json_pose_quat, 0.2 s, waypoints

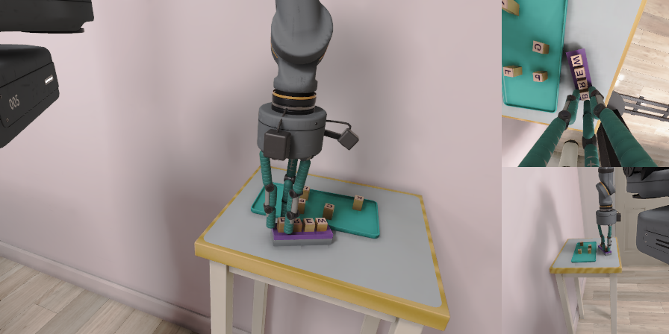R 496 6 43, 0 0 -100, 34 -94 0, 21. Base. Camera 311 -416 361, 26 86 -43, 96 -27 4
{"arm": {"position": [0.496, 0.006, 0.043], "rotation": [0.001, -0.985, -0.175, 0.002], "gripper": 0.021}, "base": [0.000, 0.000, 0.000]}

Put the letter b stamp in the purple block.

{"arm": {"position": [0.496, 0.006, 0.041], "gripper": 0.012}}
